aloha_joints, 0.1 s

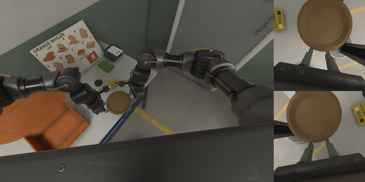R joints 64 13 -87 89 -74 -17 54, 450 -21 138, -7 24 -97, 96 28 0, 39. L joints 63 33 -93 115 -67 -29 89, 402 141 138, 7 -24 -97, -96 -29 0, 40. Torso joints 932. Base. Head -7 60. Camera 116 -8 791, 49 -6 -87, -12 -99 0
[1.096, 0.583, -1.619, 2.008, -1.166, -0.503, 1.561, 0.36, 1.116, 0.223, -1.517, 1.555, -1.285, -0.303, 0.941, 0.35, 0.932, 0.000, 0.000, 0.000, -0.120, 1.050]

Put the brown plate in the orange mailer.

[1.095, 0.583, -1.615, 2.008, -1.157, -0.502, 1.551, 0.36, 1.114, 0.221, -1.515, 1.555, -1.278, -0.299, 0.933, 0.35, 0.932, -0.008, 0.000, 0.004, -0.122, 1.048]
